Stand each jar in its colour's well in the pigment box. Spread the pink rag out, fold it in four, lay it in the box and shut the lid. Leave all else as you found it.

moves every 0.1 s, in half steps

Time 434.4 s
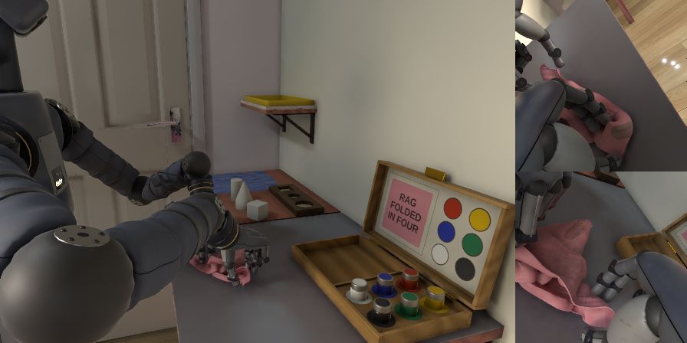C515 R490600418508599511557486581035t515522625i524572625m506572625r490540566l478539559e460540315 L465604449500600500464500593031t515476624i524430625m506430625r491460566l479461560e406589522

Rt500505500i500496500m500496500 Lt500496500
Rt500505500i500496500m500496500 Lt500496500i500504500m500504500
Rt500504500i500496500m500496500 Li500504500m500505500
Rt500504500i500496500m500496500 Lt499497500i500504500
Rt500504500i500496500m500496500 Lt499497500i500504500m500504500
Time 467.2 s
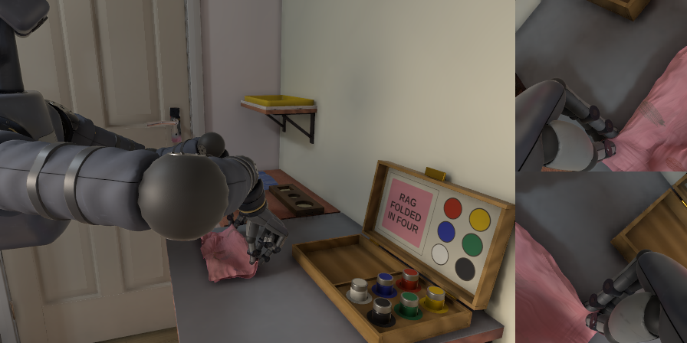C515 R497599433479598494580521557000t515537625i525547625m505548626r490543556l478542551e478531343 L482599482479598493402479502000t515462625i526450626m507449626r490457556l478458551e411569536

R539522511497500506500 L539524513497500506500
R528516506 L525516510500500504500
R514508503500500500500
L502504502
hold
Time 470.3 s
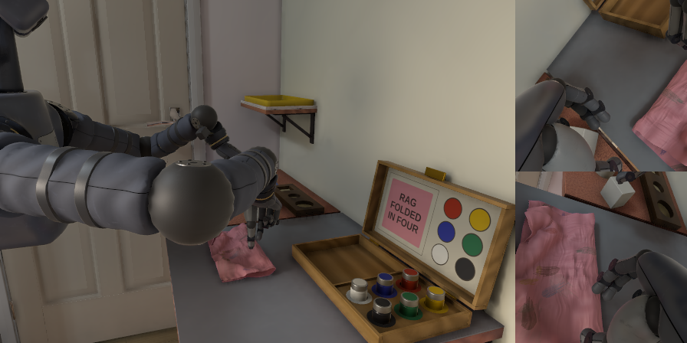C515 R494593445492600494515507599040t515519624i524574625m506575625r490540566l478539560e479534346 L482579494492600498401492507040t515481624i523426625m506426625r490460566l479461559e406561544

R471506528507466495500 L477466528503502492500
R471506528507466495500 L480468526503502492500
R471506528506466497500 L480472522501504494500
R472504526506468497500e504510522 L484476521501502494500
R474506524504468496500e504508522 L489482515
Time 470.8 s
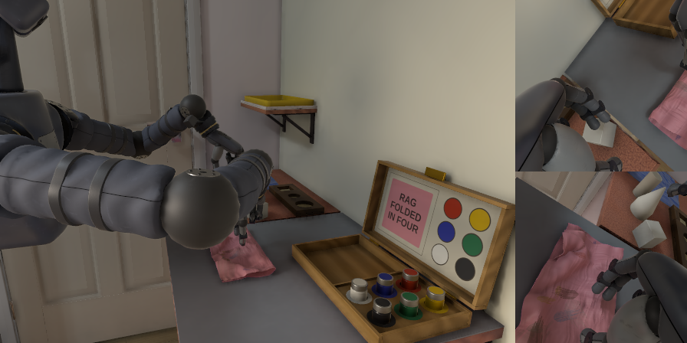C515 R487594453498600498483501599040t515519624i524574625m506575625r490540566l478539560e480538352 L477571500499600500400499509040t515481624i523426625m506426625r490460566l479461559e398557550

R478504520504474496500e504506522 L491486511502502498500
R485504515504484498500e501510512 L495492508502502498500
R493500507502492498500 L498494504500500498500
L498498500
R500500500500498500500
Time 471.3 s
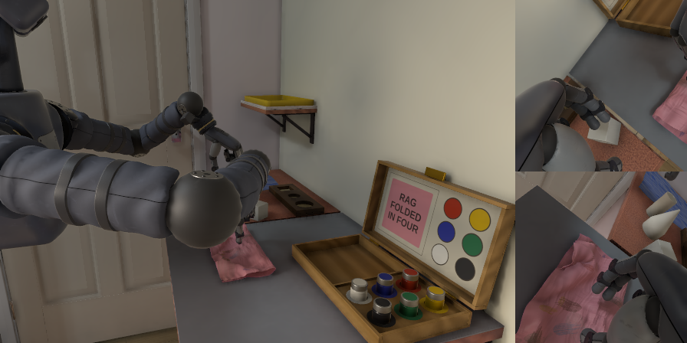C515 R484595456500600500472500596040t515519624i524574625m506575625r490540566l478539560e481539356 L476569502500600500400500510040t515481624i523426625m506426625r490460566l479461559e396556551

hold
hold
R498510500
R498524500
R500534502
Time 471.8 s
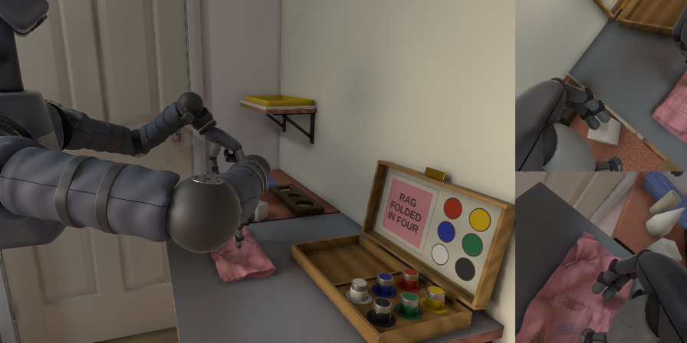C515 R484597456500600500471500596040t515519624i524574625m506575625r490540566l478539560e480541356 L476569502500600500400500510040t515481624i523426625m506426625r490460566l479461559e396556551

R500540502
R500536500
R500526500
R498514500
R498506498
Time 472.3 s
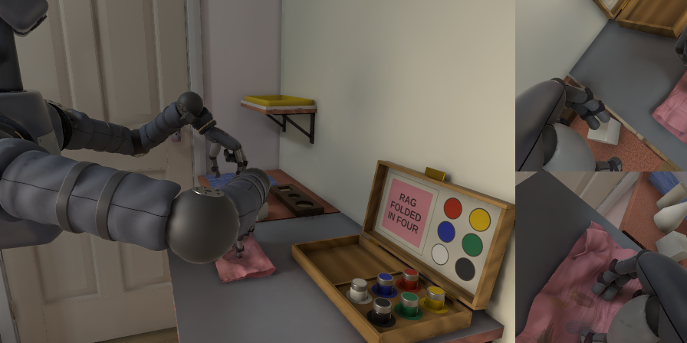C515 R484604456500600500471500596040t515519624i524574625m506574625r490540566l478539560e480545357 L476569502500600500400500510040t515481624i523426625m506426625r490460566l479461559e396556551

hold
Rt500504500i500497500m500496500
Rt500505500i500496500
Rm500496500
Rt500504500i500496500m500496500
Rt501504500i500496500m500496500
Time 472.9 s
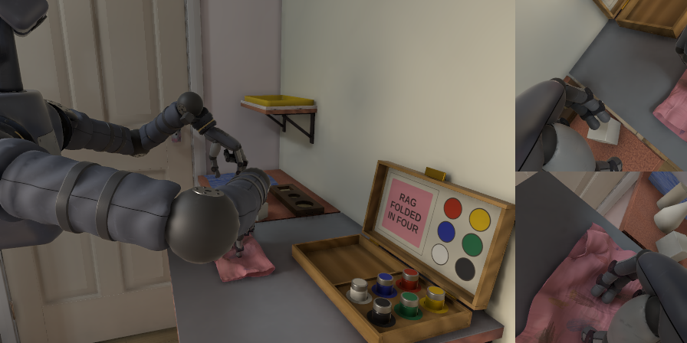C515 R484604456500600500471500596034t514522624i524570625m506570625r490540566l478539560e480545357 L476569502500600500400500510040t515481624i523426625m506426625r490460566l479461559e396556551

Ri500496500m500496500
Rt500504500i500496500m500496500
Rt500505500i500496500m500496500
Ri500496500m500496500
Rt500505500i500496500m500496500
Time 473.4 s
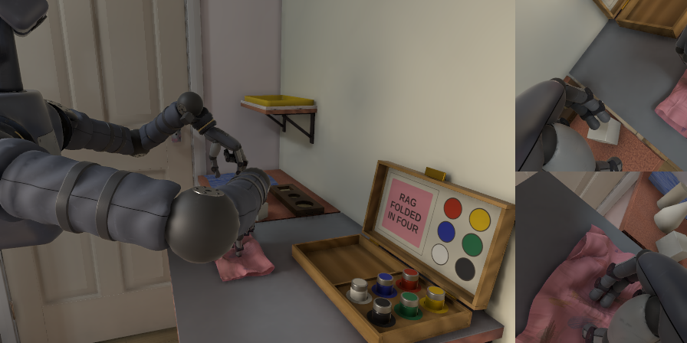C515 R484604456500600500471500596025t515525624i524565625m506565625r490540566l478539560e480545357 L476569502500600500400500510040t515481624i523426625m506426625r490460566l479461559e396556551

Rt501505500i500496500m500496500
Rt501506500i500496500m500495500
Rt501506500i500495500m500495500
Rt500506500i500495500m500495500
Rt500507499i500495500m500495500
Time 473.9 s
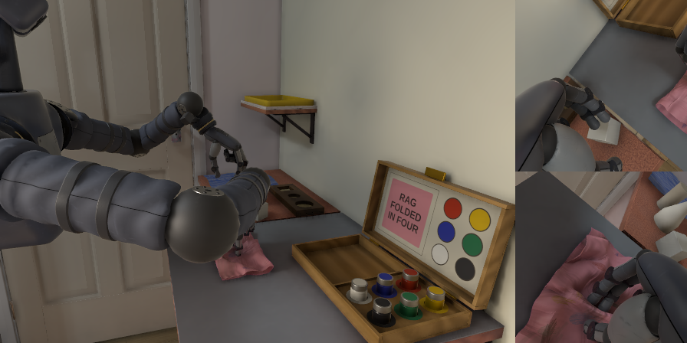C515 R484604456500600500472500596013t515530625i524558625m506557625r490540566l478539560e480545357 L476569502500600500400500510040t515481624i523426625m506426625r490460566l479461559e396556551

Rt500507499i500495500m500495500
Rt500507499i500495500m500495500
Ri500494500m500495500
Rt500506500i500494500m500495500
Rt500506500i500494499m500494500
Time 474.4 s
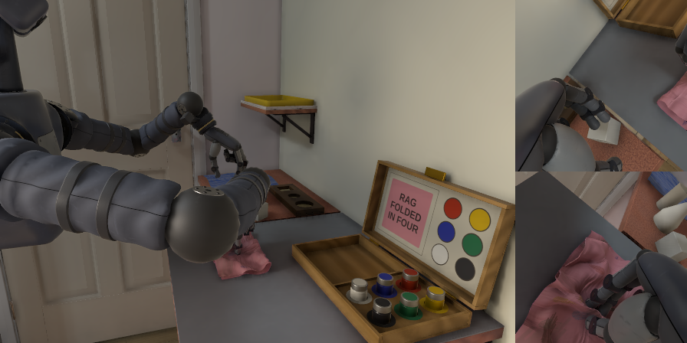C515 R484604456500600500471500596002t515534625i524551626m507552626r490540566l478539560e480545357 L476569502500600500400500510040t515481624i523426625m506426625r490460566l479461559e396556551

Rt501506499i499497499m499497499
Rt501513496i498493498m499493497r500501499l501500498
Rt502520493i497491496m499490495r500500497
Rt502521493l501500497
Rr500500497
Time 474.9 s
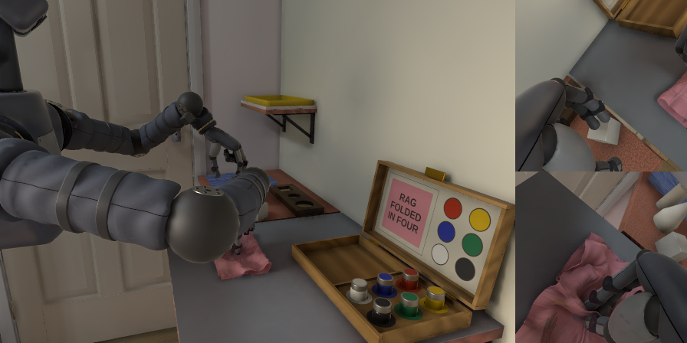C515 R484604456500600500471500596000t515535625i525549625m508550626r490540563l479539557e480545357 L476569502500600500400500510040t515481624i523426625m506426625r490460566l479461559e396556551

R500498498r500500497l500500498
R500484498r500500497l500500498
R500462498r500500497l500500498e504476498
R500446500r500501497l501501498e504468496
R500454500l500501498e503472494
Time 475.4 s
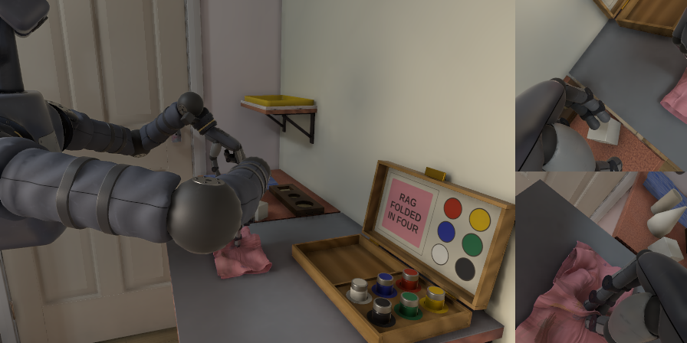C515 R484597456500600500471500596000t515535625i525549625m508550626r490540559l479540554e481541356 L476569502500600500400500510040t515481624i523426625m506426625r490460566l479461559e396556551

R500468500r500501498l500501498e502482500
R500484500r500501498l500501498
hold
Rr499501499l500501499
Rr499501499
hold
Rr500501499
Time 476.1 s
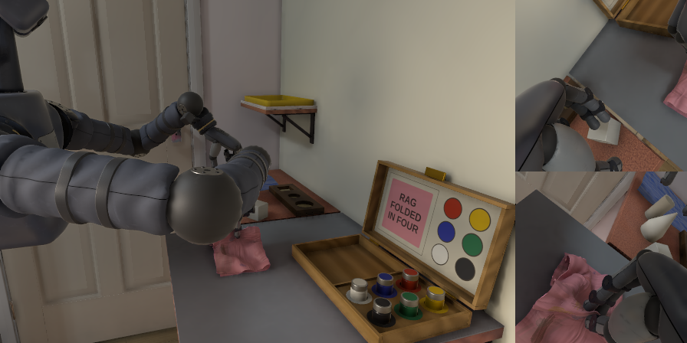C515 R484593456500600500471500596000t515535625i525549625m508550626r490542556l478542551e481538356 L476569502500600500400500510040t515481624i523426625m506426625r490460566l479461559e396556551

R500496500
R500482500
R500464500
R498440498
R500422498
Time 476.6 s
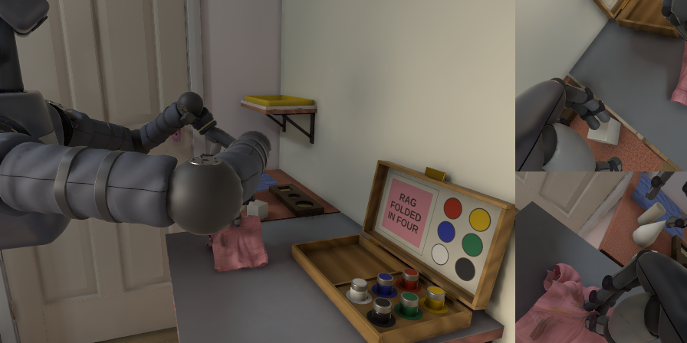C515 R484582456500600500471500596000t515535625i525549625m508550626r490543556l478542551e481535356 L476569502500600500400500510040t515481624i523426625m506426625r490460566l479461559e396556551

R504414498500502500500
R510420497500508500500e499454494
R527434492500520500500
R541452488500530500500
R548474484500534500500
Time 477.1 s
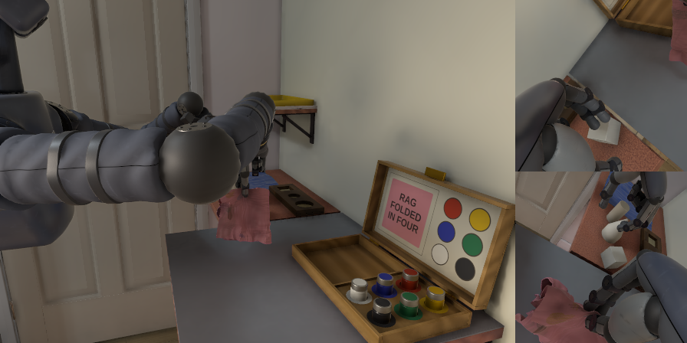C515 R491565454500600500488500599000t515535625i525548625m508550626r490543556l478542551e480524353 L476569502500600500400500510040t515481624i523426625m506426625r490460566l479461559e397556551

R550490482500536500500
R550498484500536500500
R550500484500536500500m497490495
R548500484500536500500
R548500484500536500500e495482488
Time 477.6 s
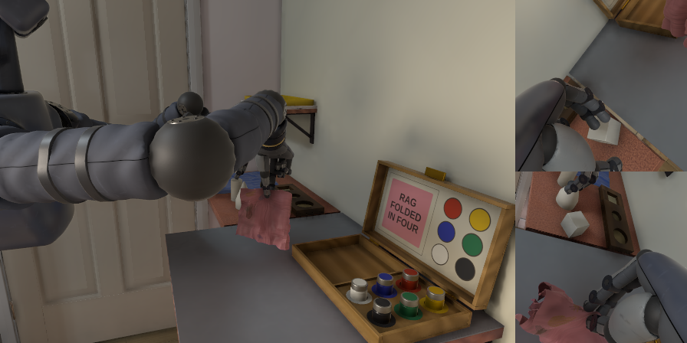C515 R503564450500600500519500598000t514535625i525548625m507550627r490543556l478542551e479522349 L476569502500600500400500510040t515481624i523426625m506426625r490460566l479461559e397556551

R550500482500536500500
R550500482500536498500
R550500484500536498500
R550500484500536500500
R548500484500536500500
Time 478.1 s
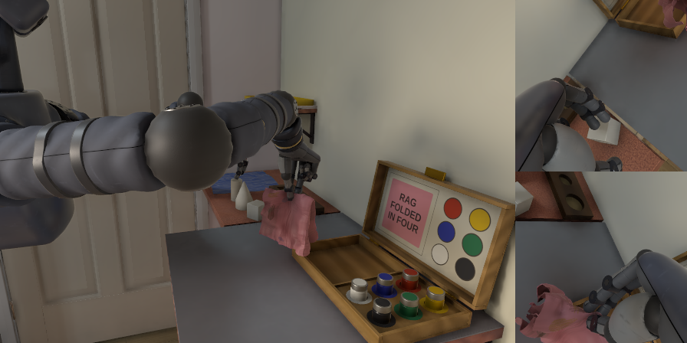C515 R518564444500600501555500584000t513536625i525548625m507550627r490543556l478542551e479519348 L476569502500600500400500510040t515481624i523426625m506426625r490460566l479461559e396556551

R548500484498536500500
R548500484498536498500
R550500484500536498500e501486512
R550500484500536500500
R550500484500536500500
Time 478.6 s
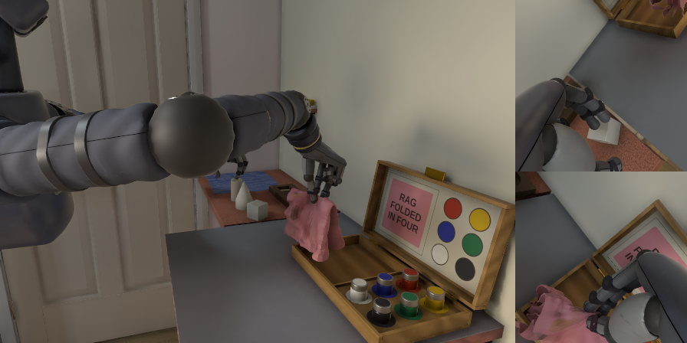C515 R531564440500600500578500563000t513536625i525548625m507550627r490543556l478542551e479516351 L476569502500600500400500510040t515481624i523426625m506426625r490460566l479461559e396556551

R550500484500536498500
R555500487500534496500
R567502494503532492500
R576506501505528486500
R579506511508518479500e507510537
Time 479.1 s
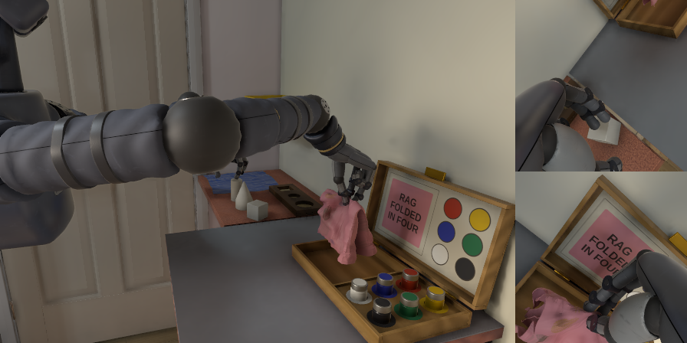C515 R551565438508600503594492534000t513536625i525548625m507550627r490543556l478542551e481517359 L476569502500600500400500510040t515481624i523426625m506426625r490460566l479461559e396556551

R573508518508508477500e505512535
R551504517506504480500
R529502511505500486500
R514502505
R504502500500500498500
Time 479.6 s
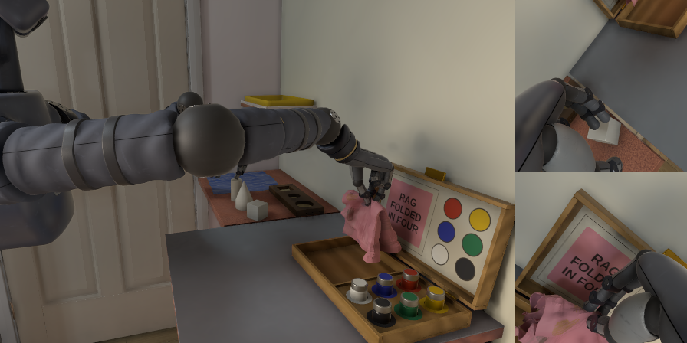C515 R561566441520598507593479531000t513536625i525548625m507550627r490543556l478542551e482520364 L476569502500600500400500510040t515481624i523426625m506426625r490460566l479461559e396556551

hold
R498498500
hold
hold
hold
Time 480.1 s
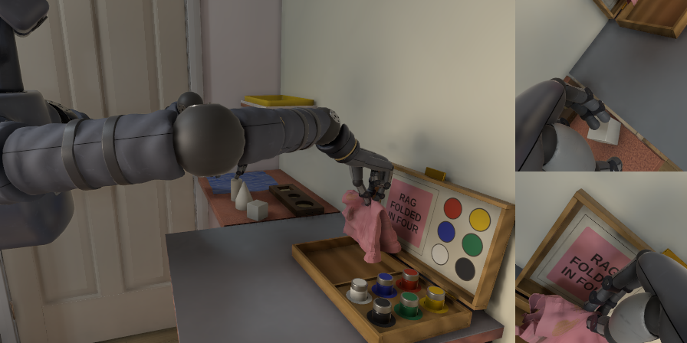C515 R561566441520598506593479531000t513536625i525548625m507550627r490543556l478542551e482520364 L476569502500600500400500510040t515481624i523426625m506426625r490460566l479461559e396556551

hold
hold
hold
hold
hold
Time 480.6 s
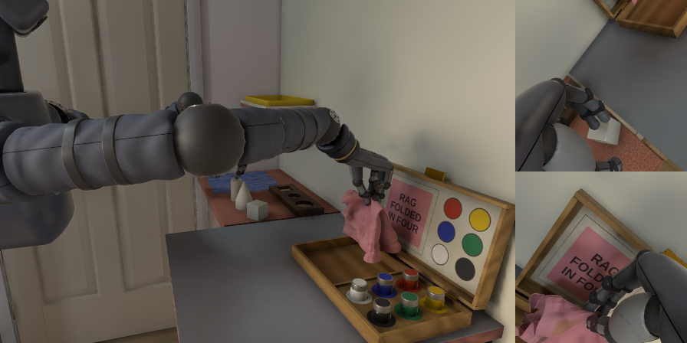C515 R561566441520598506593479531000t513536625i525548625m507550627r490543556l478542551e482520364 L476569502500600500400500510040t515481624i523426625m506426625r490460566l479461559e396556551

R504506502502500496500
R512512503505500488500
R520522506506500480500
R523530508508500475500
R516540505508500477500
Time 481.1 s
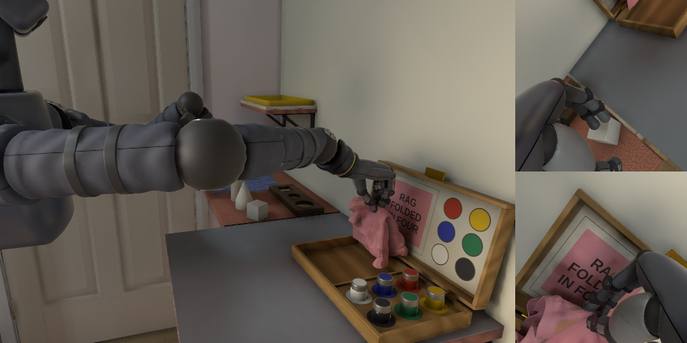C515 R566571443535593511588463530000t513536625i525548625m507551627r490543556l478542551e482524364 L476569502500600500400500510040t515481624i523426625m506426625r490460566l479461559e396556551

R502546500506500482500e501530490
R480546494503500492500
R463542489500500502500
R449536481499500508500
R442536479497500510500
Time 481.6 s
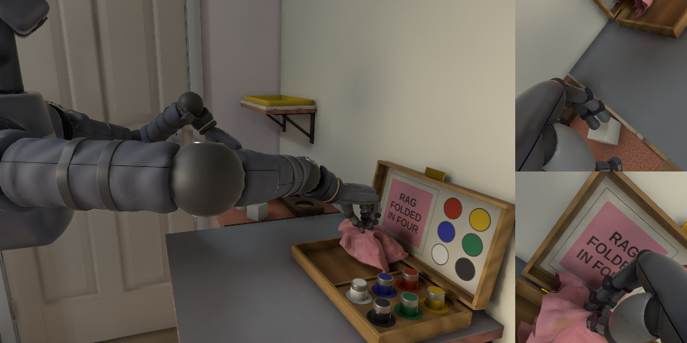C515 R557583440537592512588461529000t513536625i525548625m507551627r490543556l478542551e481530358 L476569502500600500400500510040t515481624i523426625m506426625r490460566l479461559e397556551

R444536479495500512500
R447538481495500512500e496500476
R449542483497500512500
R453544484497500510500
R461542487497500510500
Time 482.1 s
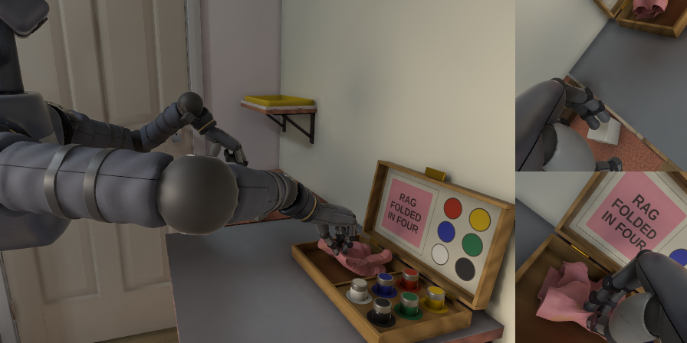C515 R543595435528596509591471530000t513536625i525548625m507551627r490543556l478542551e480533350 L476569502500600500400500510040t515481624i523426625m506426625r490460566l479461559e397557551

R467536489497500508500
R475530492497500506500
R480524494497500506500
R490514497
hold
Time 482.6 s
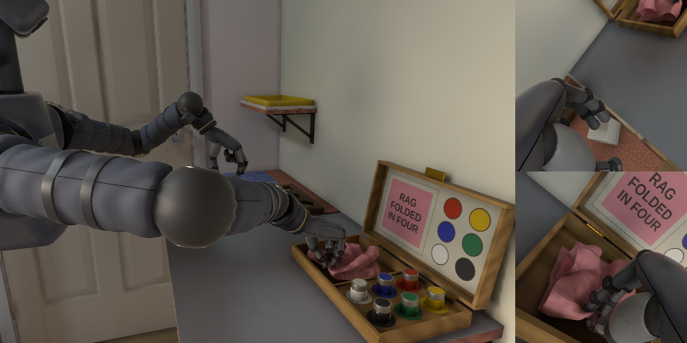C515 R538601433523597508592476531000t513536625i525548625m507551627r490543556l478542551e479536348 L476569502500600500400500510040t515481624i523426625m506426625r490460566l479461559e397557551

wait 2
Rt503517494i497495498m499492495r500500501
Rt502506497i499504500m500502497r500500503l501499503
Rt502495499i500514502m500513499r500498508l501497505
Rt501490499i500515500m500516499r500499506l500498504
Rt501488500i499517500m500515500r500499503
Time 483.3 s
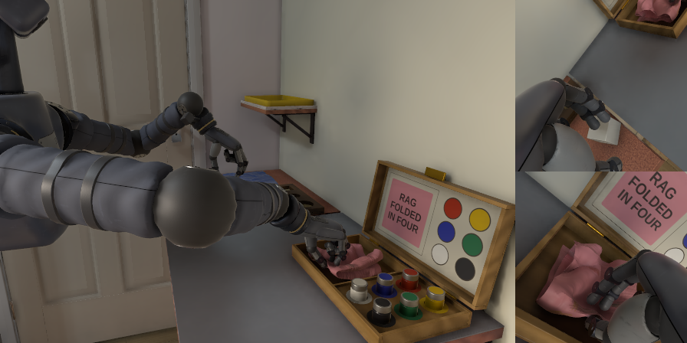C515 R538601433523597508592476531017t515530624i524561626m507564625r490541563l478539556e479536348 L476569502500600500400500510040t515481624i523426625m506426625r490460566l479461559e397557551

Rt500493500i499509499m500507500r500500502l500500502
Rr500500502
Rm500499500r500500502
R498492500t500496500i500504500m500504500r500500502l500500502
R498480498
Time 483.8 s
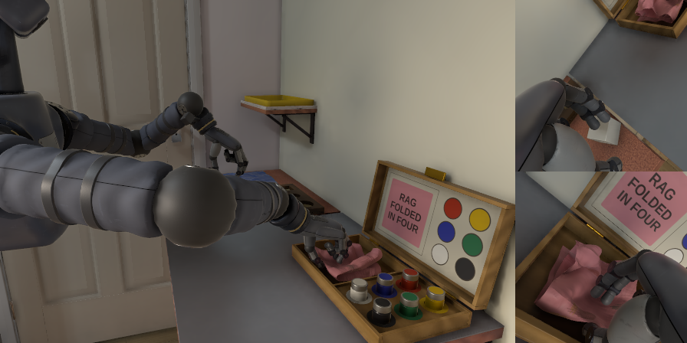C515 R538600433523597508592476531031t515524624i524570625m507570625r490541565l478539558e479536348 L476569502500600500400500510040t515481624i523426625m506426625r490460566l479461559e397557551

R493464489500500502500t500499500i500501500m500501500r500499501e497470486
R486450475497500506500l501500501
R480458452497500508500
R476486426497500506500
R479510422497500506500
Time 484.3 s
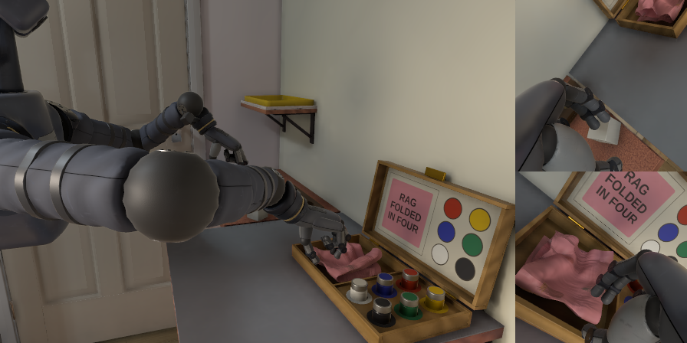C515 R533592423519598506593480531031t515524624i524570625m507570625r490540566l479539560e476529338 L476569502500600500400500510040t515481624i523426625m506426625r490460566l479461559e396556551

R483524438
R489534463500500504500
R495542484e497512494
R494536495
R486524497
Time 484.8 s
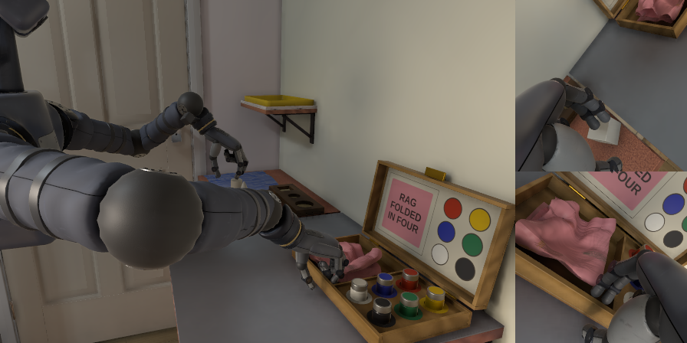C515 R530600414516598506594483531031t515524624i524570625m507570625r490540566l479539560e472532331 L476569502500600500400500510040t515481624i523426625m506426625r490460566l479461559e396556551

R479510492
R475502490
R473502492
R475500492
R480500494i500497500
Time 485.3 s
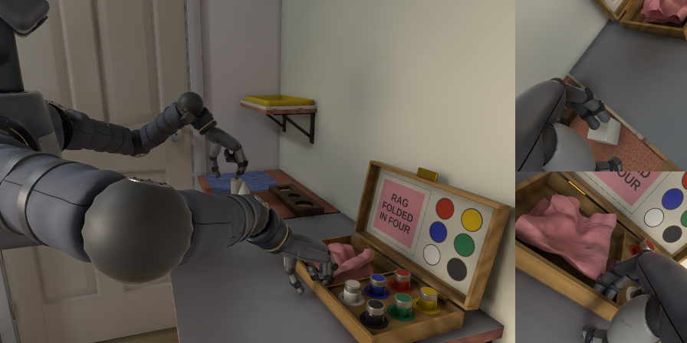C515 R524602411517598506593482531032t515524624i524571625m507571626r490540566l479539560e470533327 L476569502500600500400500510040t515481624i523426625m506426625r490460566l479461559e396556551

Rm499497499
R500498502t500497500i500501500m499501499
R508492503i500502500
R512474503m500502500
R510454503
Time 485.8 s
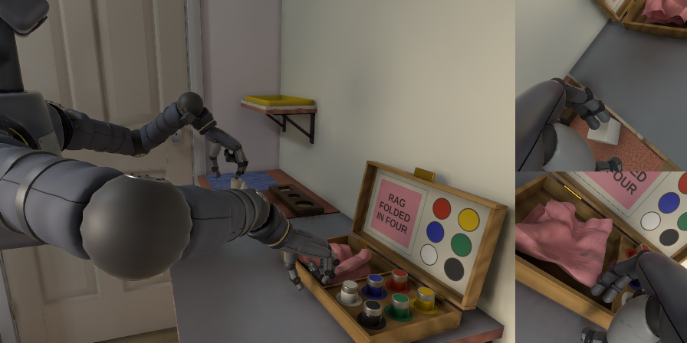C515 R525598412516599506594483531036t515521624i524572625m506572625r490540566l479539560e470532327 L476569502500600500400500510040t515481624i523426625m506426625r490460566l479461559e396556551

R508440503i500501500e498468500
R506438503e498464498 Le498496502
R506446503
R504464502
R502482500
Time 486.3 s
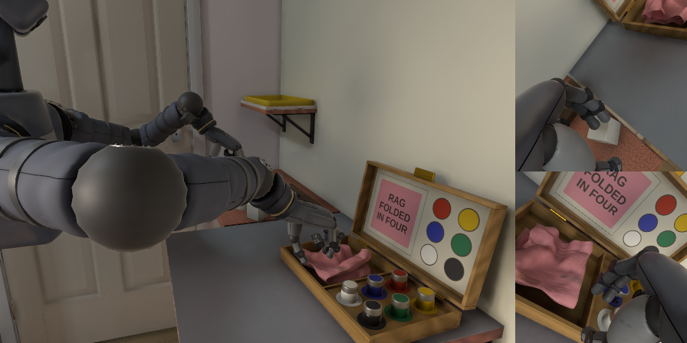C515 R526585412516598506594483531037t515521624i524573625m506572625r490540566l479539560e470525326 L476569502500600500400500510040t515481624i523426625m506426625r490460566l479461559e396556551

hold
hold
hold
R511500509498498502500
R526500520497498506500
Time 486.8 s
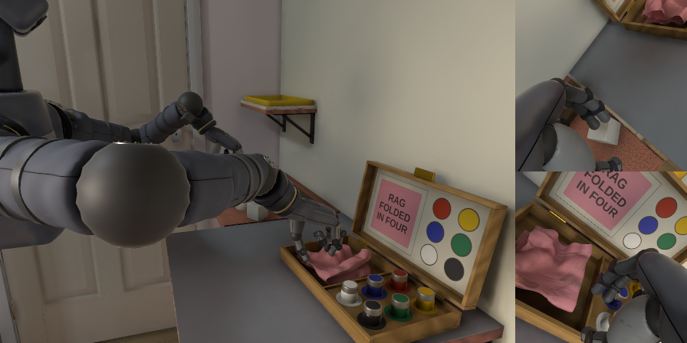C515 R528584413515599505593484532037t515521624i524573625m506572625r490540566l479539560e470525327 L476569502500600500400500510040t515481624i523426625m506426625r490460566l479461559e396556551

R551500537497498510500
R570502552495496514500e535488577
R579506559492496517500e538488598
R577512557495496516500
R557534541497496510500
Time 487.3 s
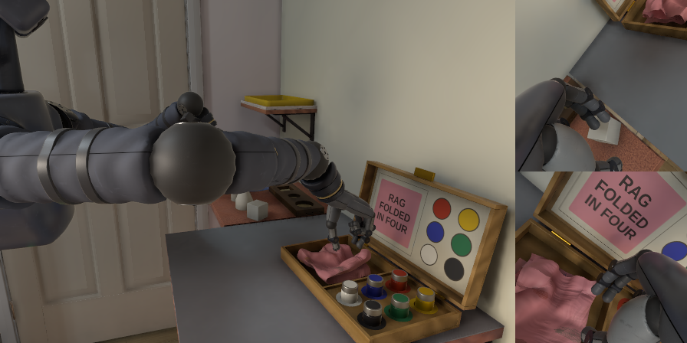C515 R545586426502600501594498535037t515521624i524573625m506572625r490540566l479539560e479523349 L476569502500600500400500510040t515481624i523426625m506426625r490460566l479461559e396556551

R532556521498498504500
R517560508
R510550503
R504538500
R502530500
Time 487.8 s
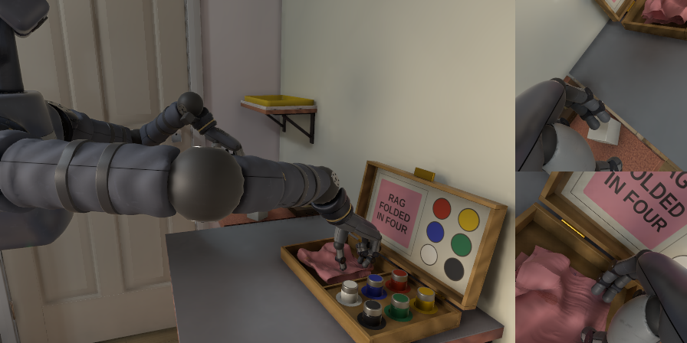C515 R550600429500600500593500536037t515521624i524573625m506573625r490540566l479539560e481532357 L476569502500600500400500510040t515481624i523426625m506426625r490460566l479461559e396556551

R502518500
hold
hold
hold
R500486500502500498500e499484494
R498470498503500494500m501501501
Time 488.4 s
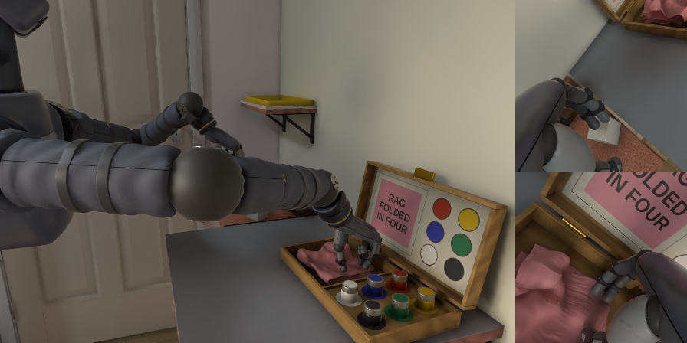C515 R551600429502600501593498536037t515521624i524573625m506573625r490540566l479539560e481532357 L476569502500600500400500510040t515481624i523426625m506426625r490460566l479461559e396556551

R498444496505500486500
R500424496508500481500
R507410491510500477500
R513406485510500477500m499499499
R518404481510500477500e487468463
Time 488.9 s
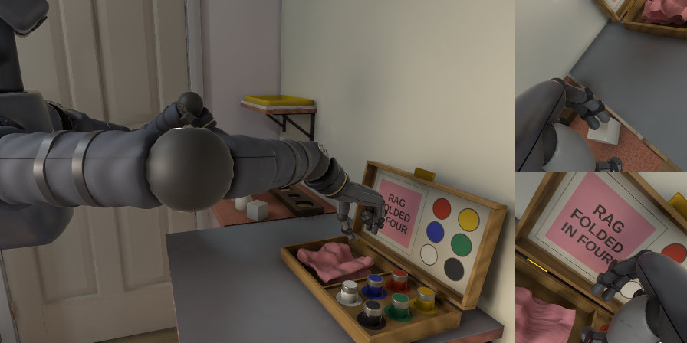C515 R553577427521597508591477535037t515521624i524573625m506573625r490540566l479539560e479525347 L476569502500600500400500510040t515481624i523426625m506426625r490460566l479461559e396556551

R518406481508500477500e487468467
R520406482508500477500e488474473
R525408486510500475500e488482475
R537412495510500477500e495482493
R548420504508500479500
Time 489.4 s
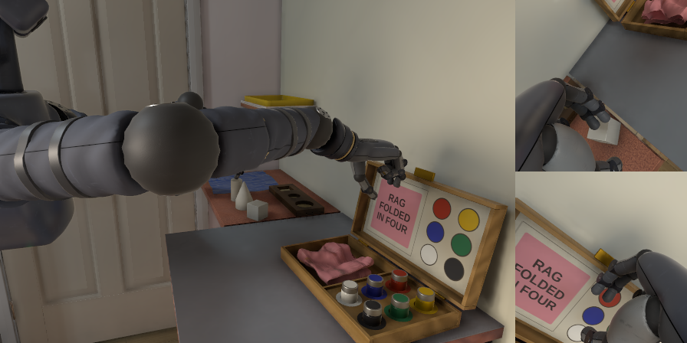C515 R562552424542589516583455532037t515521624i524573625m506572625r490540566l479539560e476518341 L476569502500600500400500510040t515481624i523426625m506426625r490460566l479461559e396556551

R557438519508500483500
R566460526505500488500
R570486528503500494500
R566504526
R547516518500500498500e512508551
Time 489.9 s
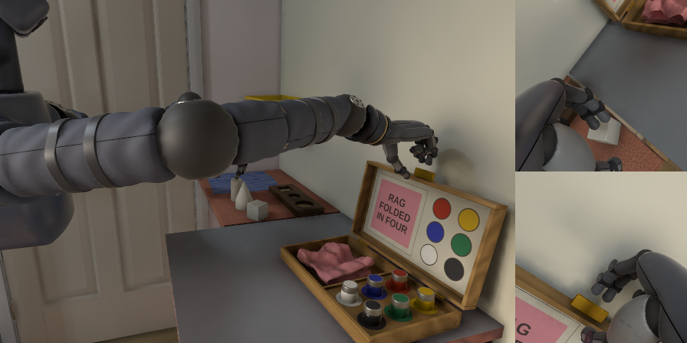C515 R578545430549585519580448531037t515521624i524573625m506572625r490540566l479539560e480518355 L476569502500600500400500510040t515481624i523426625m506426625r490460566l479461559e396556551

R525518510
R510510503
R502504500
hold
hold
R500510498
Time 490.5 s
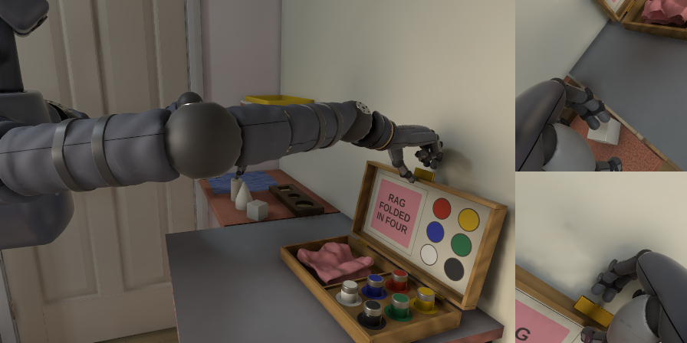C515 R582547431549585519579447531037t515521624i524573625m506572625r490540566l479539560e481519359 L476569502500600500400500510040t515481624i523426625m506426625r490460566l479461559e396556551

R502520498
R502524498
R500520498t500503500i500497500m500497500
R491508493500502504500i500498500m500499500
R477494490497502510500t500502500i500498500m500498500
